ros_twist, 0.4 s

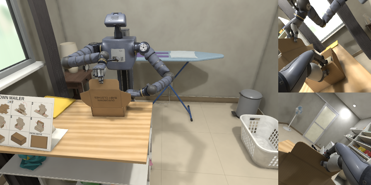R 592 -4 278, 51 2 -86, 86 4 51, 0, tips 16 39 124, 22 51 126, 9 52 124, -9 40 60, -21 39 54. L 477 120 74, 3 -58 -81, -5 81 -59, 7, tips 16 -34 124, 26 -56 126, 7 -56 125, -10 -41 58, -21 -40 53. Base. Camera 1597 385 745, -87 -12 -47, -12 99 -3

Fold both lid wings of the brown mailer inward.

right_twist: {linear: {x: -0.002, y: 0.000, z: -0.003}, angular: {x: 0.03, y: -0.54, z: 0.00}}
right_gripper: {position: 0.000}
right_thumb: {thumb_x: 0.000, thumb_y: 0.000, thumb_z: 0.000}
right_index: {index_x: 0.000, index_y: 0.000, index_z: 0.000}
right_middle: {middle_x: 0.000, middle_y: 0.000, middle_z: 0.000}
right_ring: {ring_x: -0.001, ring_y: 0.003, ring_z: -0.006}
right_little: {little_x: -0.001, little_y: 0.002, little_z: -0.003}
left_twist: {linear: {x: 0.000, y: 0.000, z: 0.000}, angular: {x: 0.00, y: 0.00, z: 0.00}}
left_gripper: {position: 0.000}
left_thumb: {thumb_x: 0.000, thumb_y: 0.000, thumb_z: 0.000}
left_index: {index_x: 0.000, index_y: 0.000, index_z: 0.000}
left_middle: {middle_x: 0.000, middle_y: 0.000, middle_z: 0.000}
left_ring: {ring_x: 0.000, ring_y: -0.002, ring_z: -0.004}
left_little: {little_x: -0.001, little_y: -0.002, little_z: -0.004}
cmd_vel: {linear: {x: 0.000, y: 0.000}, angular: {z: 0.000}}
